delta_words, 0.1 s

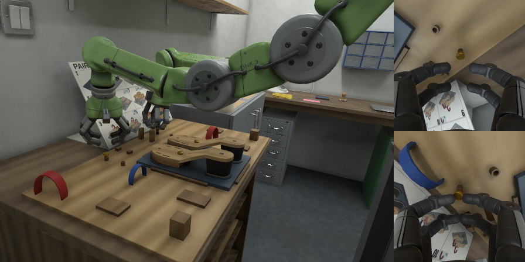R -142 328 937, -18 98 -12, 58 1 -82, 10, tips 18 -13 131, 18 12 131, -18 6 130, -18 -6 130. L -243 303 722, -7 97 21, -94 1 -33, 26, tips 19 21 131, 18 -21 131, -18 -21 131, -18 21 131. Base. Camera 365, 2 33 94, 100 -7 0

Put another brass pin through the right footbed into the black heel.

R right 7 up 27 near 5 cw 2 close 10t500505498i500492496m500495497r500505497 L left 2 down 3 away 1 ccw 1 close 1t500500500i500500500m500500500r500500500
